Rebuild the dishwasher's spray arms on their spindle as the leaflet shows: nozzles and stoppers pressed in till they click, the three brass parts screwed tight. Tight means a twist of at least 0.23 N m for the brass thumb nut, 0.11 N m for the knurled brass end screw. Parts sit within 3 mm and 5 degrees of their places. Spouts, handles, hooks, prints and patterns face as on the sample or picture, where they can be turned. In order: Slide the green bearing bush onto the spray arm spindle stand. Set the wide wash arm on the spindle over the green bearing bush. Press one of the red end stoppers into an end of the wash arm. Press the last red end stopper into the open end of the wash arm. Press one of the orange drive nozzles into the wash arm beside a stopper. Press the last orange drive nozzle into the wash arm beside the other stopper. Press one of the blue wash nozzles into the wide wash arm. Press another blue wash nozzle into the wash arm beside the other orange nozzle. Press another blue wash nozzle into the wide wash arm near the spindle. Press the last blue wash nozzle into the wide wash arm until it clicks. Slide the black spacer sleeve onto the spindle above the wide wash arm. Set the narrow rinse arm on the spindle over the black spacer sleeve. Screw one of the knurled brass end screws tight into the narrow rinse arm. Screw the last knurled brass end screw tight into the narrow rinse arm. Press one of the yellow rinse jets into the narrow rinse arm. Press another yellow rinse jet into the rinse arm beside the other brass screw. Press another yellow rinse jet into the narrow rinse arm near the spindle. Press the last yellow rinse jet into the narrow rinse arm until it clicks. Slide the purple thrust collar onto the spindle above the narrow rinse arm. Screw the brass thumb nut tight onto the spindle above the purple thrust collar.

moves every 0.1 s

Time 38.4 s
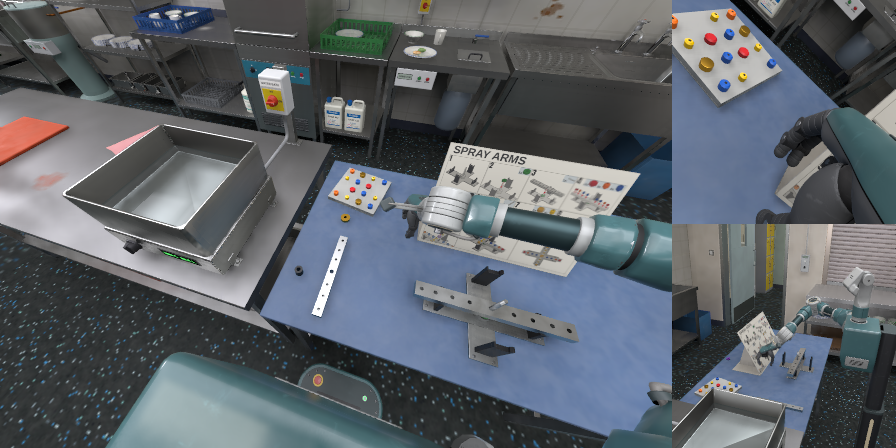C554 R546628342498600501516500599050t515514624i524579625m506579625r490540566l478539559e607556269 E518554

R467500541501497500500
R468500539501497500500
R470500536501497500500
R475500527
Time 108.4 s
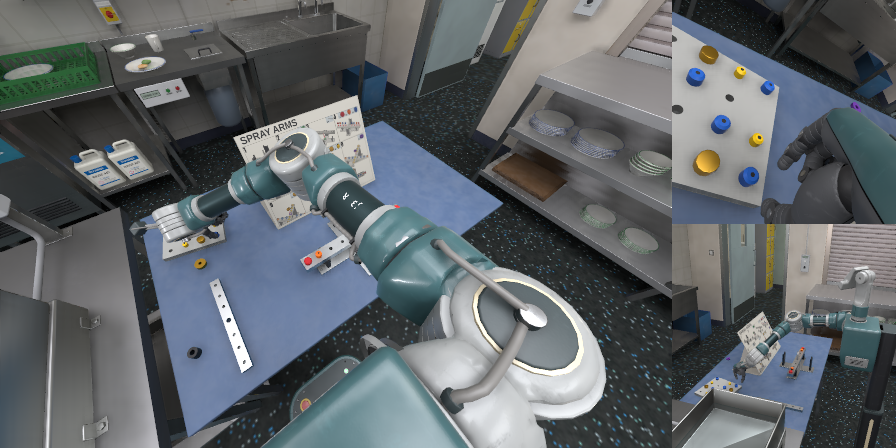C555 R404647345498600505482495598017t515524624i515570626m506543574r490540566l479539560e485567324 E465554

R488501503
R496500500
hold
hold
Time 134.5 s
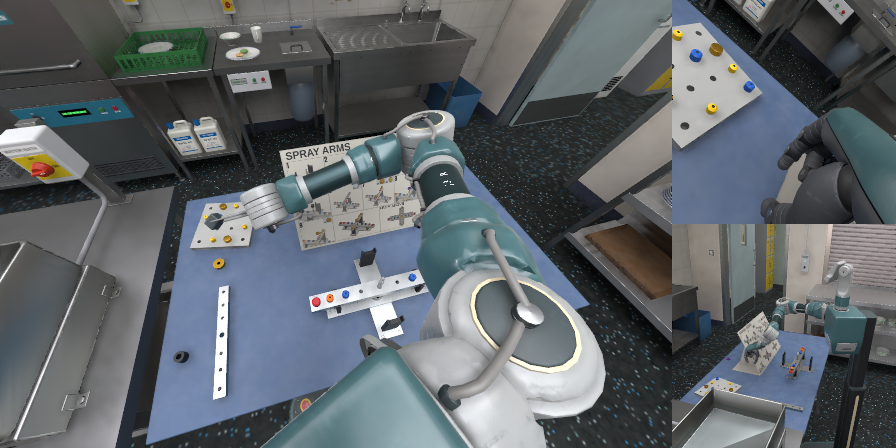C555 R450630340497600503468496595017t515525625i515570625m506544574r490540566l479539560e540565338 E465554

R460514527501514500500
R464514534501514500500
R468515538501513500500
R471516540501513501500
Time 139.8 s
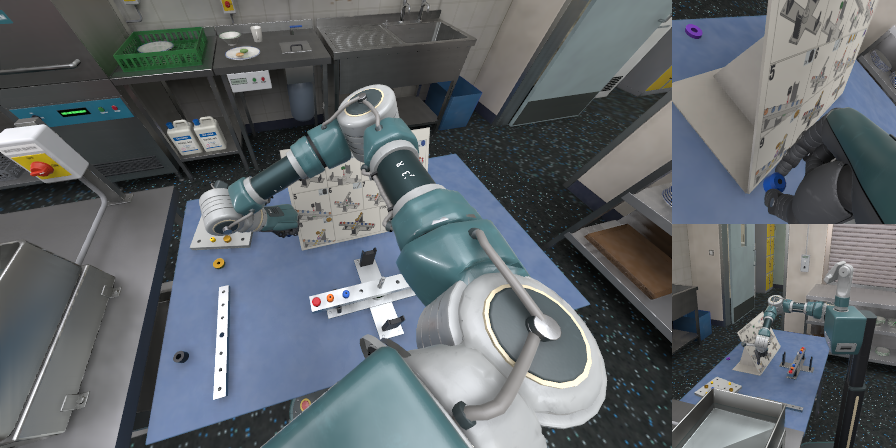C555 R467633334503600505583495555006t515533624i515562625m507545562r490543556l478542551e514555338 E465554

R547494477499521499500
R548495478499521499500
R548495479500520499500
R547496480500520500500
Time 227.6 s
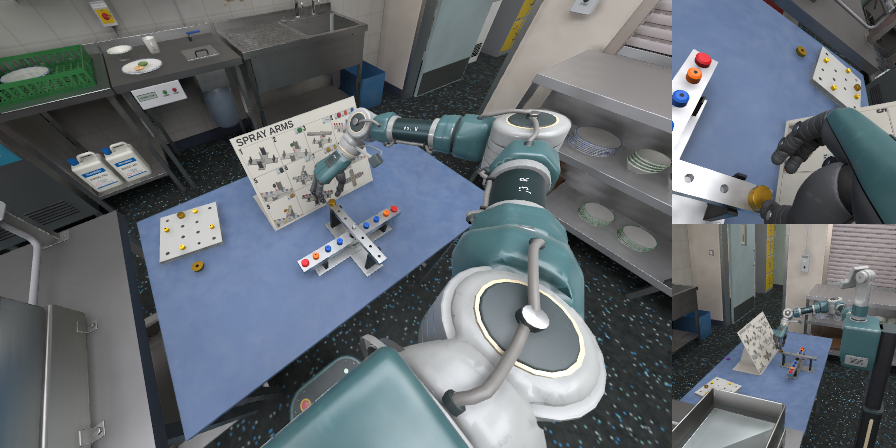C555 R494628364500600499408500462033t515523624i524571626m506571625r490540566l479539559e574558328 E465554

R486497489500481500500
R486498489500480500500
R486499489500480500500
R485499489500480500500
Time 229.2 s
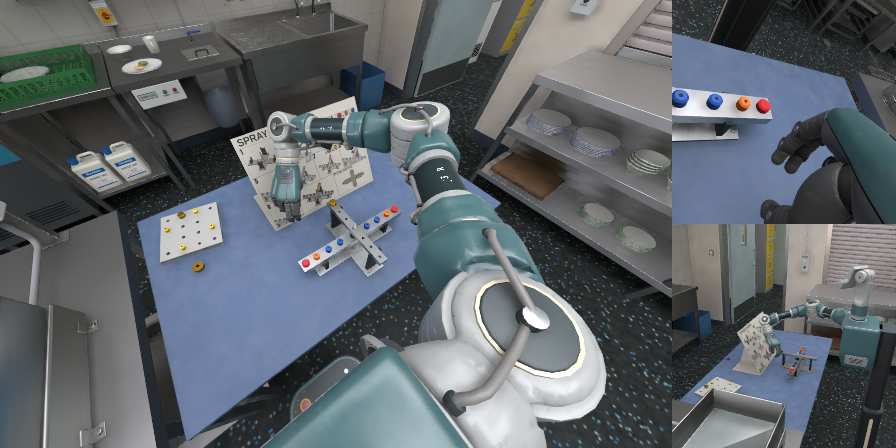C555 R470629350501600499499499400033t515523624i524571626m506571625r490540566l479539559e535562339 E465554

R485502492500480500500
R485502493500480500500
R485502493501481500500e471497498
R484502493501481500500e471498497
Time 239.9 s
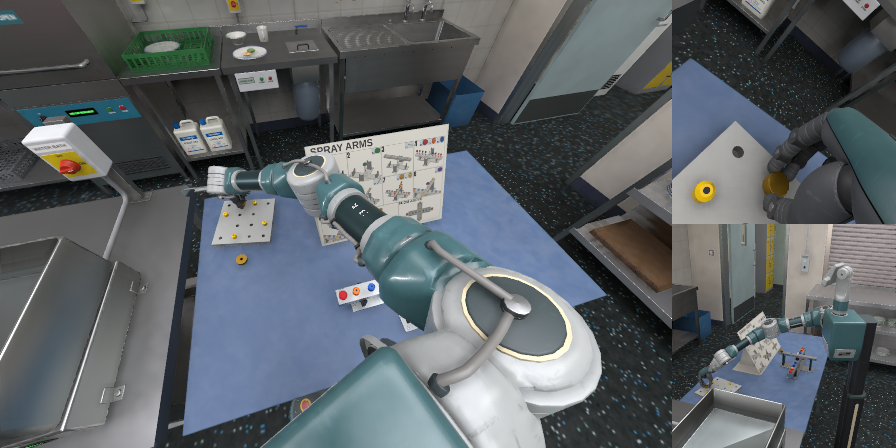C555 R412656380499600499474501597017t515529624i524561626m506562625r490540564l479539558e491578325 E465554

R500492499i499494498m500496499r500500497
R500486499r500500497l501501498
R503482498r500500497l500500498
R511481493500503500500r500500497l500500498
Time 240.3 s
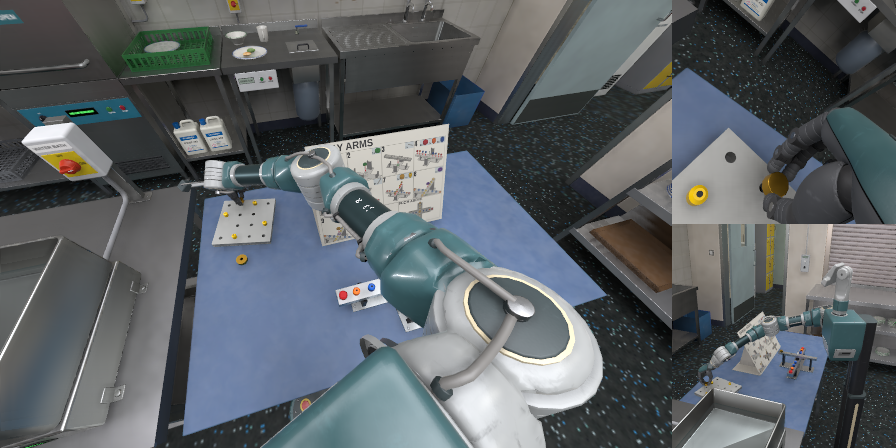C555 R412651380499600499474500597017t514529625i524560626m507561625r490540560l479540555e493575327 E465554

R522483487500508500500t501510497l500500498
R534483480500512500500r500501497l500501498
R542483474500514500500t502511497i498493498m499495498l500501498
R546483471500515500500t502512497
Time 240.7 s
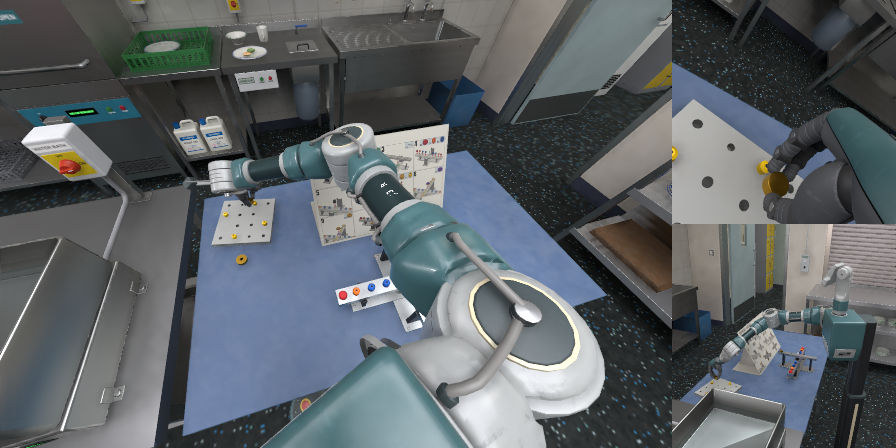C555 R427644372498600500491500600016t515529624i524560626m506561625r491541557l479541552e507569334 E465554

R547484469499516500500r499501499l500501499
R546485469499516499500l500501499
R545485468499516499500t501512497r499501499
R545484468500516499500
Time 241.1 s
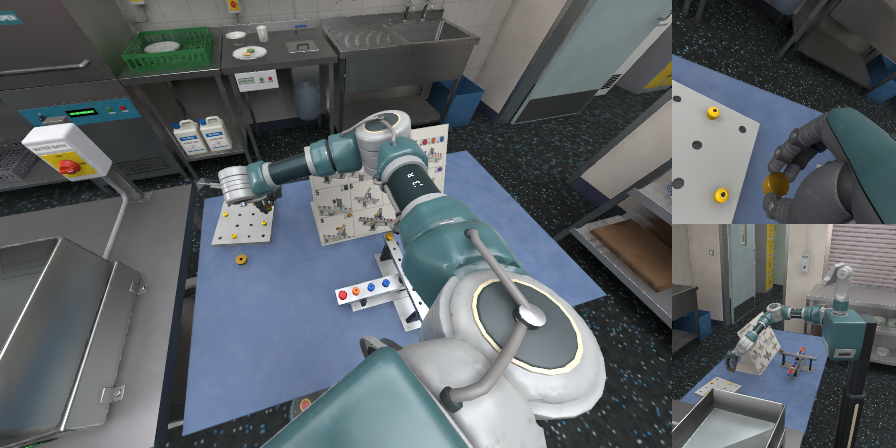C555 R446637360498600500514500599016t515530624i524560626m506561625r490542556l478542551e522565338 E465554

R546483468500516499500e530499502
R546484469499516499500e531499501
R547485470499516499500
R548484473499517499500
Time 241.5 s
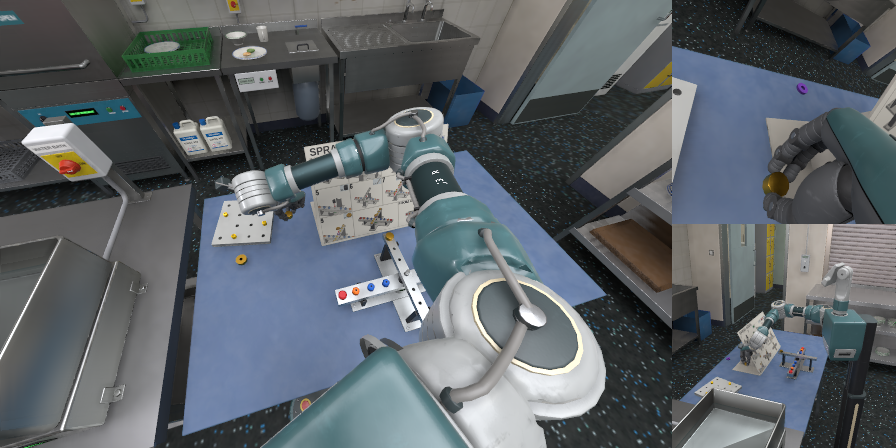C555 R466630348498600501536500593016t515530624i524560626m506561625r490542556l478542551e535564339 E465554

R550485476499517499500
R552487482500516500500e535486496
R554491487500516499500e538486494
R553494493499516499500e542490491
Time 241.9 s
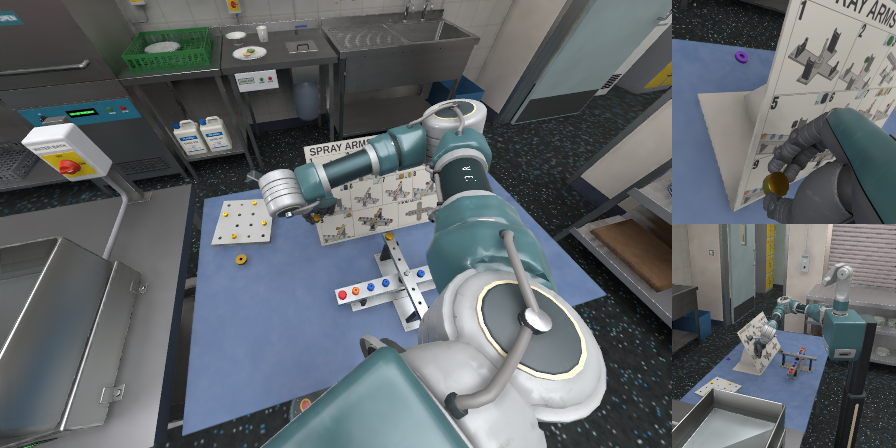C555 R487626342498600501556500583016t515530624i524560626m506561625r490542556l478542551e550560337 E465554

R550497498499514499500e544496488
R540499502500511500500
R527500502500508499500
R513500501
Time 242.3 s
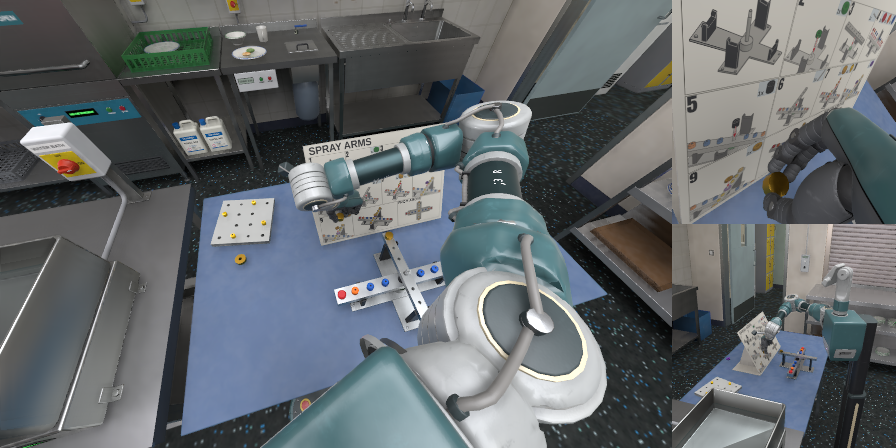C555 R502625343499600501568500574016t515530624i524560626m506561625r490542556l478542551e564558333 E465554

R504500499500502499500
hold
Rt500511497r500501499
B499501499
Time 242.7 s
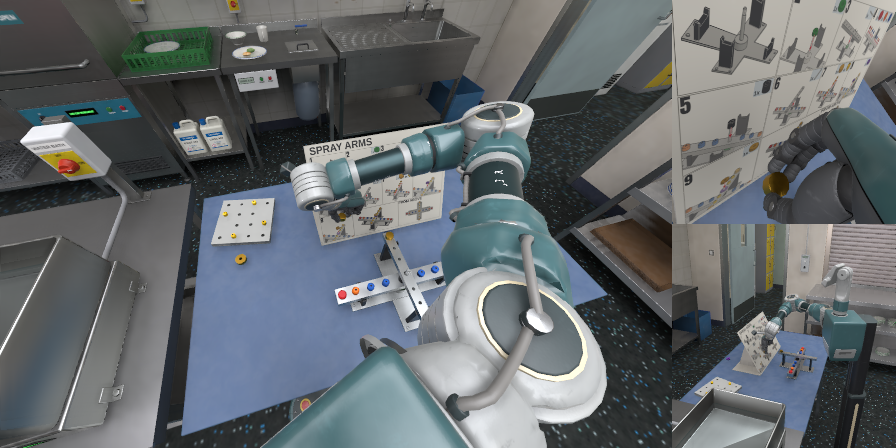C555 R503625343499600501568500573016t514530624i524560626m506561625r490542556l478542551e565558332 E465554

B495507490
B487517475
B478529457
B470539443
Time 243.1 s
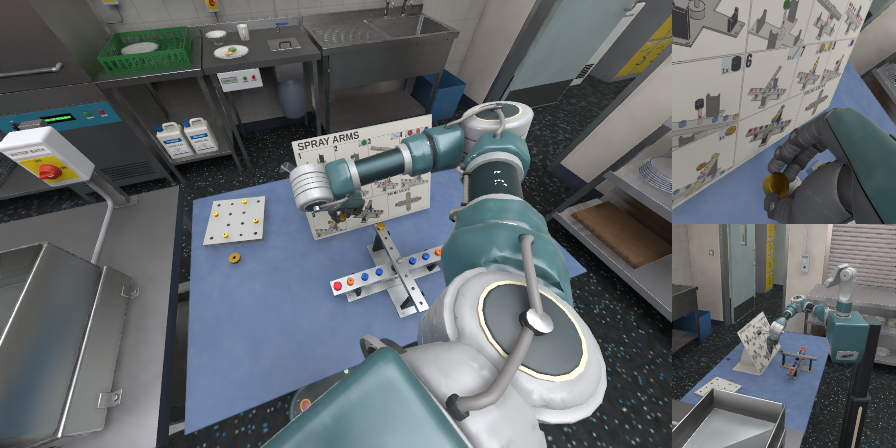C555 R502625342499600501568500573016t514530624i524560626m506561625r490543556l478542551e563558334 E465554

B466546434
R499499498 B465548431
B468545435
B473539444
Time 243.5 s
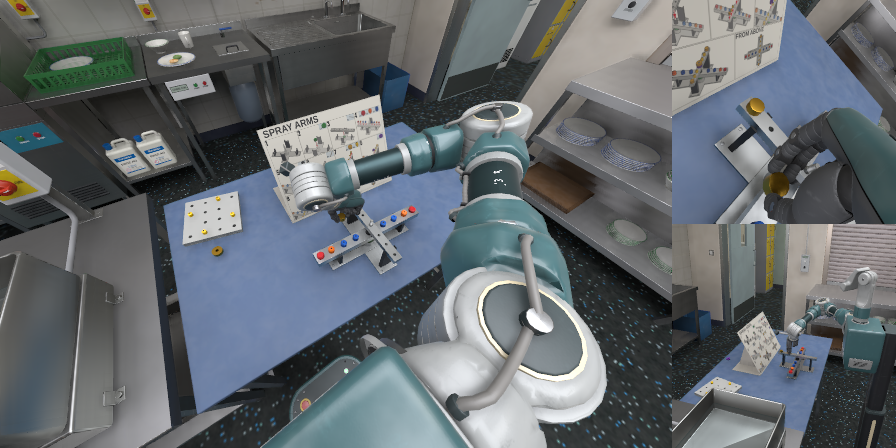C555 R502625344499600501568500573016t514530624i524560626m506561625r490543556l478542551e562558338 E465554

B479529457
B488517474
hold
hold
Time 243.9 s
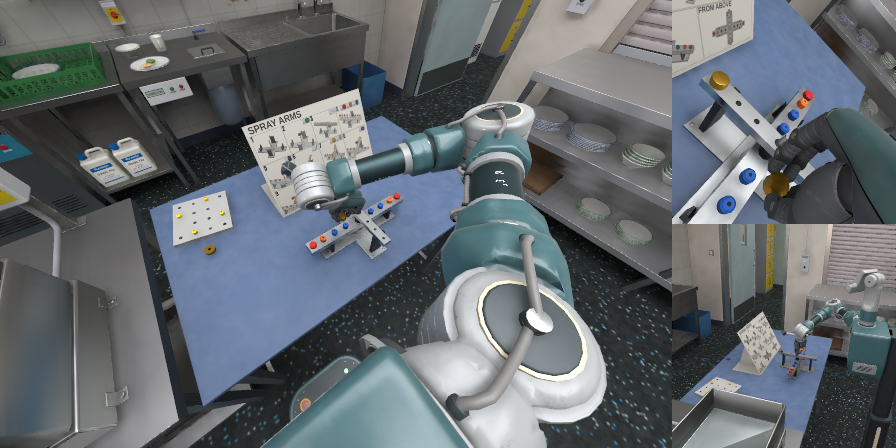C555 R503625345499600501568500573016t514530624i524560626m506561625r490543556l478542551e565558334 E465554

hold
hold
hold
hold
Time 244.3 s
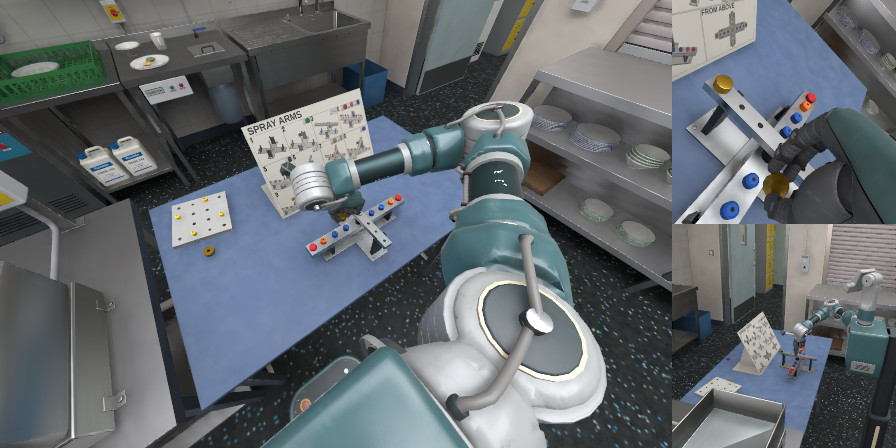C555 R502625343499600501568500573016t514530624i524560626m506561625r490543556l478542551e565558332 E465554

hold
hold
hold
R505498496500502500500
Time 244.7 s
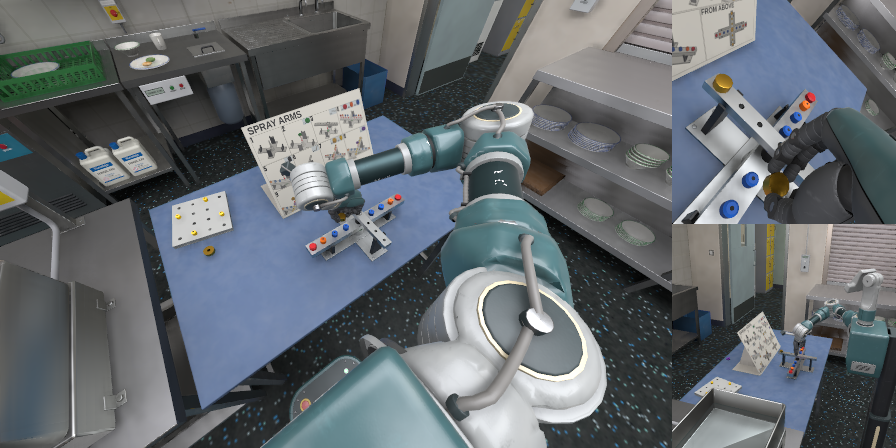C555 R502625343499600501568500573016t514530624i524560626m506561625r490543556l478542551e565558332 E465554

R513496493500504500500
R523498489500508500500
R532501485500511500500
R539503482500512500500
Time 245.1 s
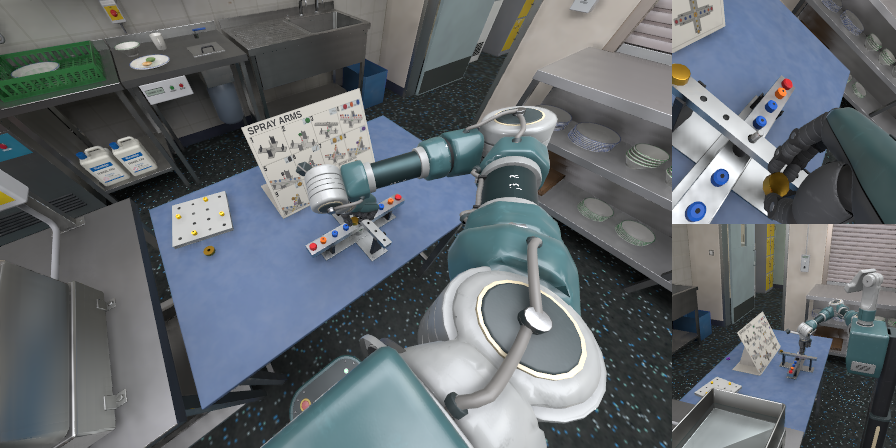C555 R513625339499600501577500564016t514530624i524560626m506561625r490543556l478542551e572558329 E465554

R542502481500513500500
R540500482500513500500
R536498484500512499500
R527498488500509499500
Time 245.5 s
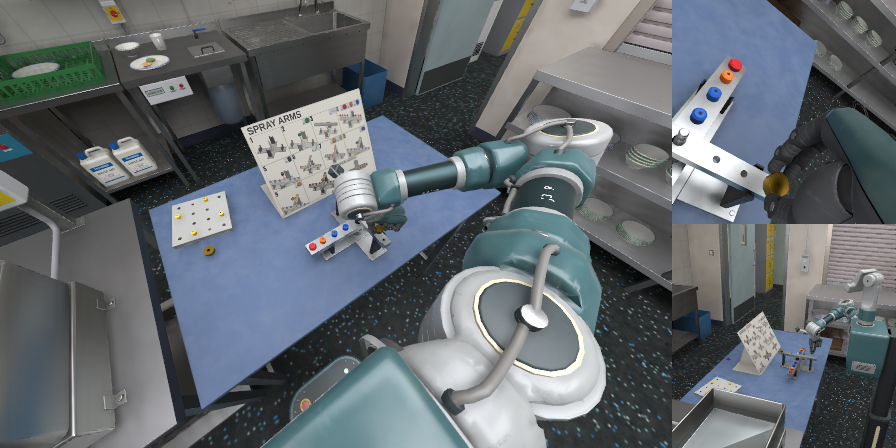C555 R529625333499600501587500549016t514530624i524560626m506561625r490543556l478542551e585558320 E465554

R518499491500506500500
R509500495500503500500m500494497
hold
hold
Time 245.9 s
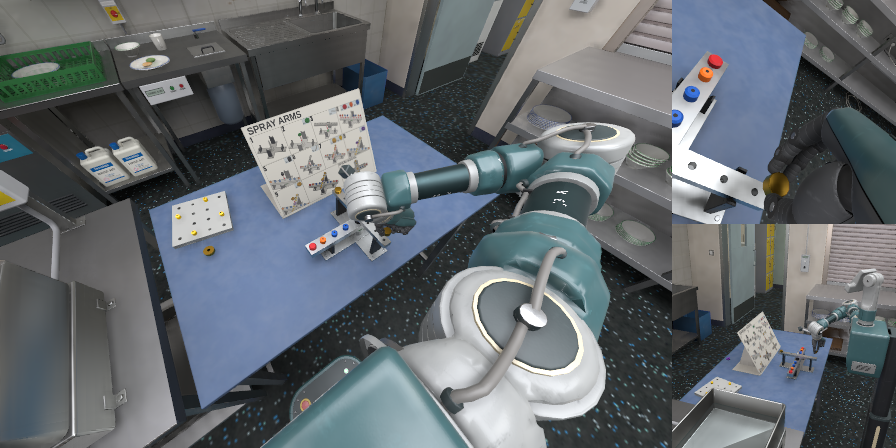C555 R533625332499600501589500546016t514529624i524560626m506561625r490543556l478542551e589557316 E465554

Rt501510498i499494498m500496498r500501500
Rt501508498m501497498
hold
Ri499495499m500497499
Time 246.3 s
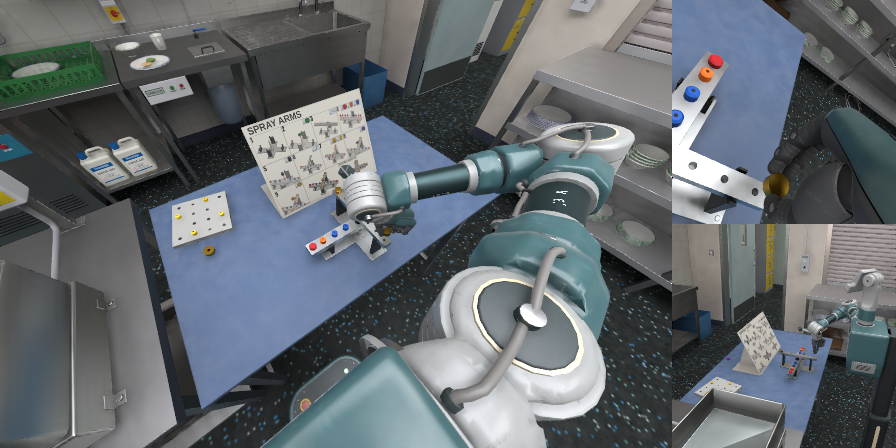C555 R533625331499600501589500546017t514529624i524560626m507561624r490543556l478542551e589557317 E465554

R499500499
hold
hold
hold
R500504499
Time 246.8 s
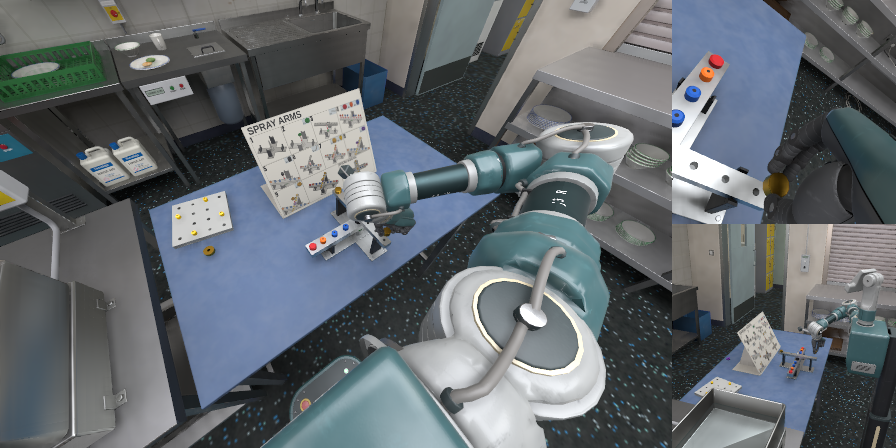C555 R533625332499600501589500546017t514529624i524560626m506561625r490543556l478542551e589557317 E465554

R500510499501500500500t501509498i499494498m500496498
R500514499t501510498
R499514499501500501500
R500511498
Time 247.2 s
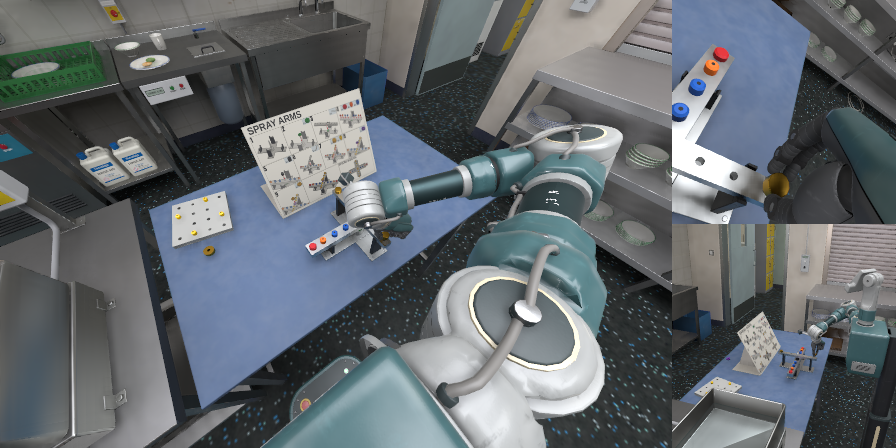C555 R533631332499600502589500546017t514529625i524560626m506561625r490543556l478542551e588559317 E465554

R500507498t502511497
R500506499
R499506499i499494498
Rm500495498
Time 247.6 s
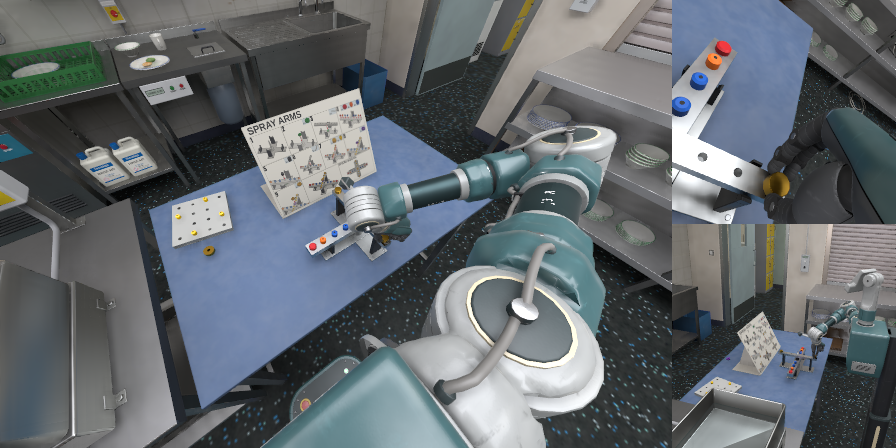C555 R533634332499600502589500546016t514530624i524560626m506562625r490543556l478542551e587559318 E465554

R499501499t502512497i499493498
hold
hold
R499500499500516500500
R499500499500533500500
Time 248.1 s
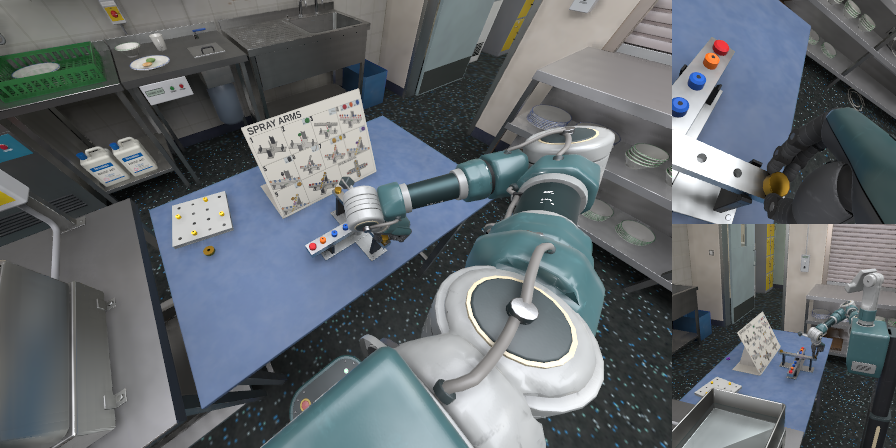C555 R533634332498600502590500544016t514530624i524560626m506561625r490543556l478542551e586560319 E465554

R499500499500545499500e486501512
R499500499500552500500
R499500499500556500500
R499500498500557500500
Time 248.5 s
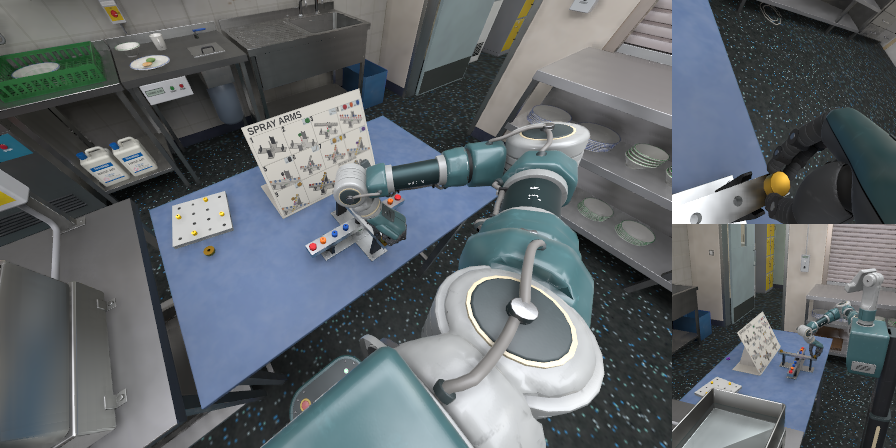C555 R533634332500600503598500480016t513530624i524560626m506562625r490543556l478542551e582561323 E465554

R498500498500557500500
R498500499500557500500
R499500499500557501500
R499500499500557501500t503510497i498492497m500493498
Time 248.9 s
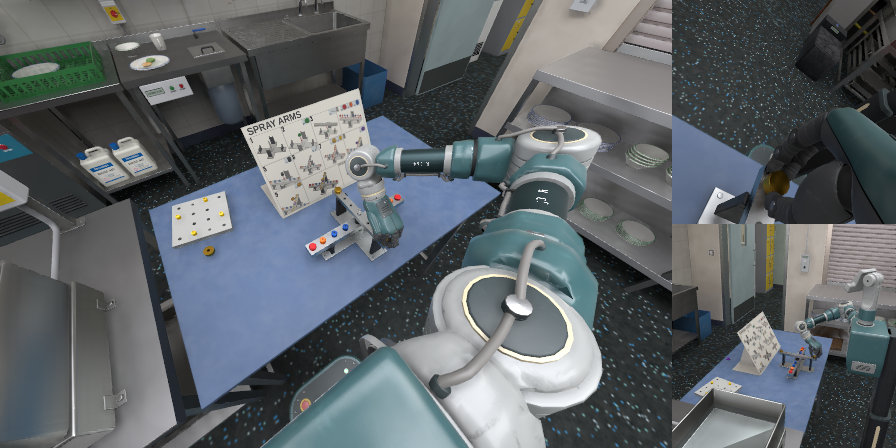C555 R533634331503600501544499410016t514531624i525561626m506562625r490543556l478542551e585561320 E465554

R499500499500557501500
R499500499500556500500
R499500500501556500500
R500500500501556500500
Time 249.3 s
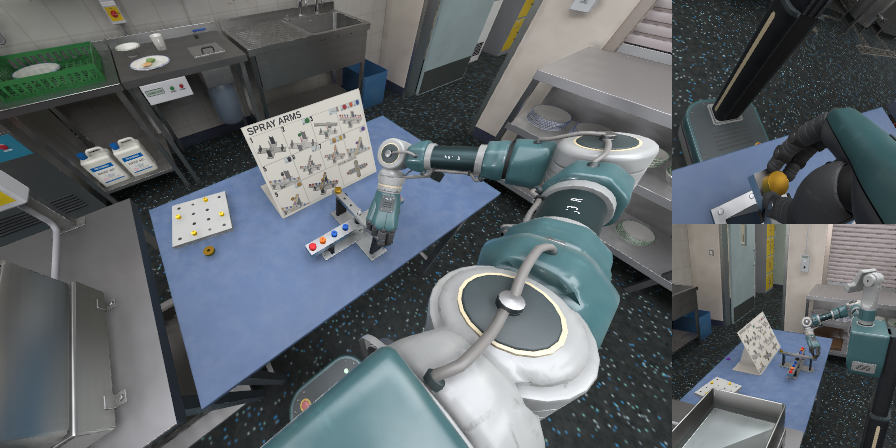C555 R533634331503600498465500406016t516530624i525561626m507561625r490543556l478542551e595557310 E465554

R500500500501556501500e529487464
R500500500501555501500
R500500499501545501500e522490466
R500500499500533500500t499509498i498494498m500497499
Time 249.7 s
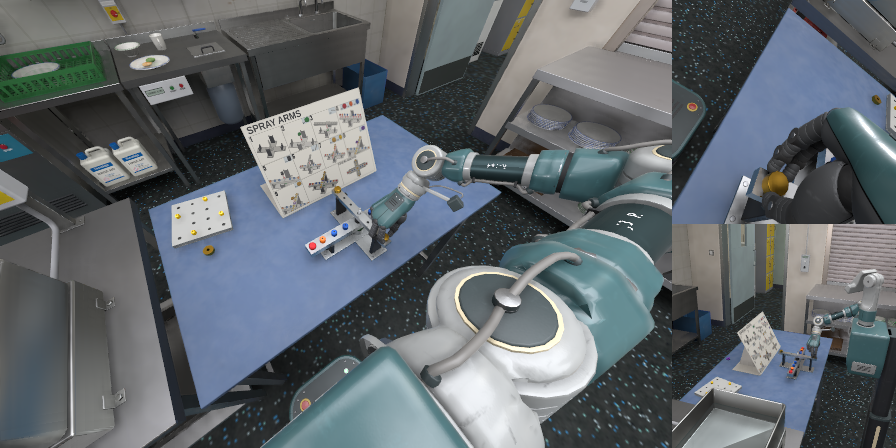C555 R532634331501600497411500455016t516530624i524560626m507561625r490543556l478542551e605551296 E465554

R498500498500519500500t500503499i500498499m500499499
R498500497500509500500t501500500i500501500m500501500
R498500497t501499500i500502500m500501500
Rt501499500i500502500m500502500
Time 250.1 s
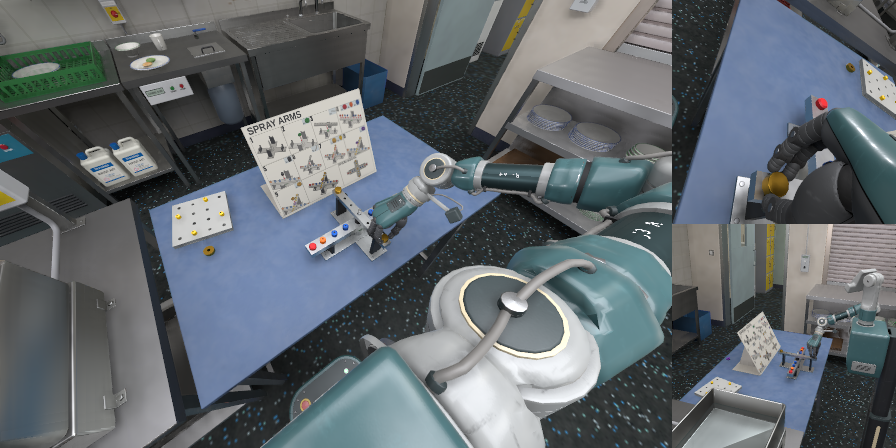C555 R532634331501600497404500473019t516528624i525562626m507562625r490543556l478542551e607551292 E465554

Rt501498500i500503500m500503500
Rt501495500i500507500m500507500r500499501l500499501
Rt500495500i500507500r500499502
Rt499498500i499505500r500498506l501498505
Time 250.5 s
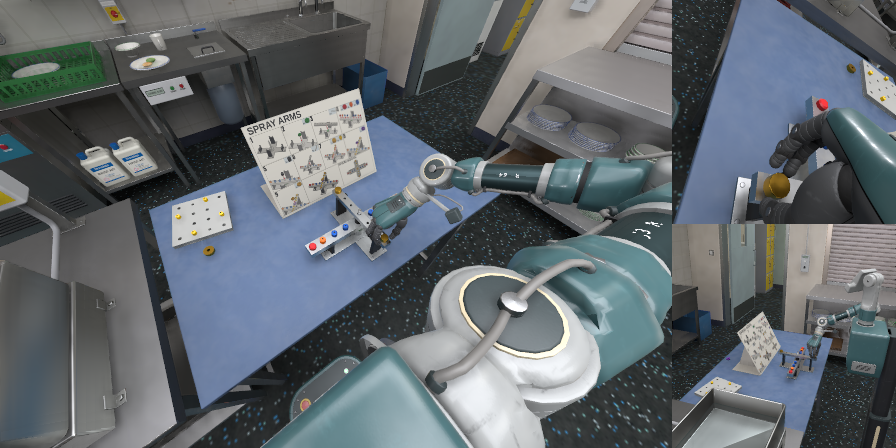C555 R532634330501600497404500472027t516524624i524566626m507567625r490543556l478541551e607551292 E465554

R499499499500498500500t499501500r500499504l501499504
R499499499500486500500r500497504l501498504
R499500499501471500500r500498504l501499503
R499500500501459500500
